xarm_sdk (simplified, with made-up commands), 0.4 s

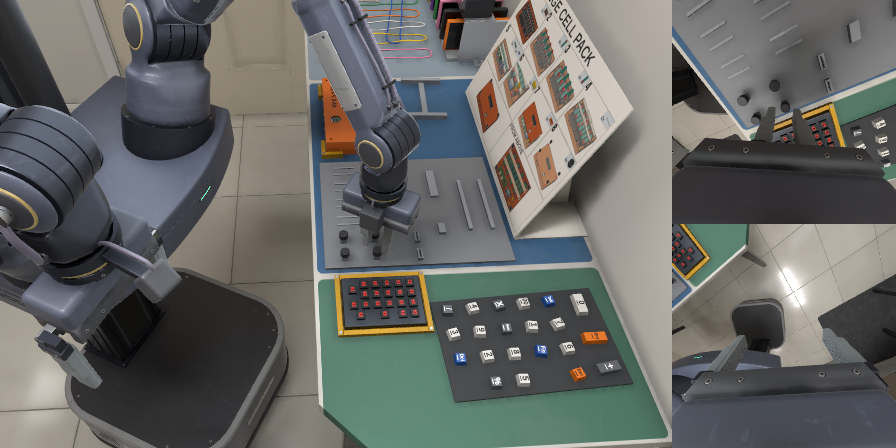R 327 -264 277, 0 0 -100, 0 -100 0, 110. L 474 106 54, 0 0 -100, 100 -5 0, 24. Base. Camera 629 -432 777, -25 58 -77, 92 40 1
right.set_servo_cartesian([326.8, -263.6, 276.8, 180.0, 0.1, 0.0])
right.set_gripper_position(850)
left.set_servo_cartesian([474.1, 105.7, 54.4, -179.9, -0.1, 87.1])
left.set_gripper_position(187)
base.move(0.0, 0.0, 0.0)

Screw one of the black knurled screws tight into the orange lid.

right.set_servo_cartesian([326.9, -263.5, 276.9, 179.9, 0.1, 0.0])
left.set_servo_cartesian([474.3, 107.4, 53.7, -179.9, -0.1, 87.1])
base.move(0.0, -0.1, 0.0)
